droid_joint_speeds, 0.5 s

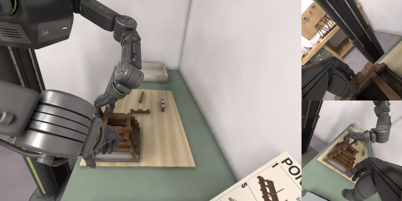R joints 86 78 -108 90 129 -65 -94, 425 -379 241, 0 0 -100, 0 100 0, 28, tips 13 19 105, 18 60 106, 3 59 105, -11 60 102, -23 61 92. L joints 72 -9 -105 64 115 -79 -106, 346 -125 163, 0 0 -100, 99 11 1, 13, tips 13 -27 105, 18 -53 105, 4 -52 105, -11 -50 102, -23 -48 92. Torso joints 932. Base. Camera 557 -619 556, -7 85 -52, 99 13 8

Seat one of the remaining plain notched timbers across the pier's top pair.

[0.00, 0.00, 0.00, 0.00, 0.00, 0.00, 0.01, 0.66, 0.000, 0.000, 0.000, 0.000, 0.000, 0.000, 0.000, 0.000, 0.000, 0.000, 0.000, 0.000, 0.000, 0.000, 0.000, 0.00, -0.14, -0.18, -0.26, 0.21, -0.04, -0.26, 1.00, 0.000, 0.000, 0.000, 0.000, 0.000, 0.000, 0.000, 0.000, 0.000, 0.000, 0.000, 0.000, 0.000, 0.000, 0.000, -0.001, 0.000, 0.000, 0.000]
